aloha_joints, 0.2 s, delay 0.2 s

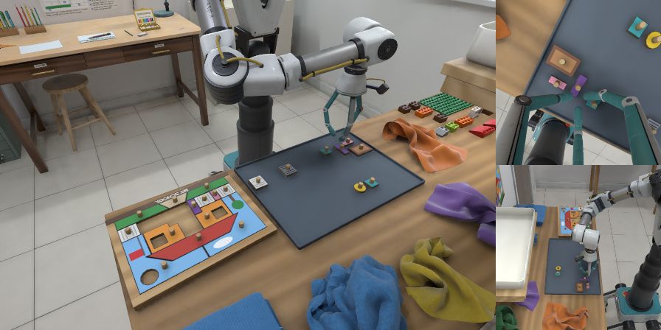R joints 56 18 -71 100 -123 101 -16, 408 51 782, 0 -1 -100, -2 -100 1, 22, tips 0 -17 199, 15 9 199, -15 8 199. Torso joints 349. Base. Camera 912 -582 1288, -66 39 -64, 52 86 -1
[0.981, 0.319, -1.242, 1.751, -2.149, 1.765, -0.273, 0.12, 0.000, -0.017, 0.199, 0.015, 0.009, 0.199, -0.015, 0.008, 0.199, 0.349, 0.000, 0.000, 0.000]

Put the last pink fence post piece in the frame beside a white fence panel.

[0.970, 0.197, -1.274, 1.638, -2.201, 1.734, -0.227, 0.12, 0.000, -0.017, 0.199, 0.014, 0.008, 0.199, -0.015, 0.008, 0.199, 0.349, 0.000, 0.000, 0.000]
